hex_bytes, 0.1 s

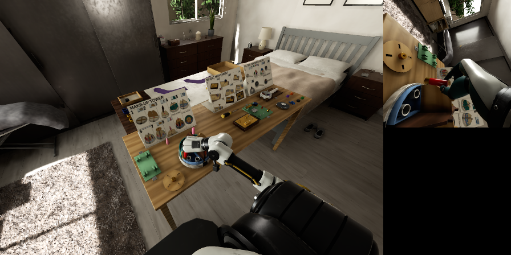R -45 579 448, -31 79 53, -95 -27 -15, 7, tips 16 31 124, 16 60 125, 6 45 62, -10 43 55, -22 42 51. Base. Head -34 43. Camera 743, -2 69 73, 100 3 0

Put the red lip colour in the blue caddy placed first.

80A7E48377E77F9795FFF800800800800800800800800800800800800800800800800800800800800
